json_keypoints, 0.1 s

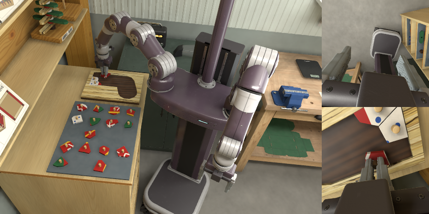R -103 -645 46, 0 0 -100, 16 -99 0, 11. L 393 207 236, 0 0 -100, 0 -100 0, 94. Base. Camera 950 193 1127, -64 -27 -72, -45 89 7
{"right": {"points": [-102.8, -644.8, 165.6, -105.3, -630.2, 45.5, -100.3, -660.4, 45.7]}, "left": {"points": [393.4, 206.5, 355.7, 393.2, 149.6, 235.6, 393.2, 263.6, 235.8]}, "base": [0.0, 0.0, 0.000]}

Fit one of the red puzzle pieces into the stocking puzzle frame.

{"right": {"points": [-103.9, -644.0, 160.5, -105.5, -634.7, 40.5, -102.3, -654.5, 40.6]}, "left": {"points": [393.4, 206.8, 355.6, 393.3, 149.8, 235.6, 393.3, 263.8, 235.6]}, "base": [-0.1, -0.1, 0.000]}
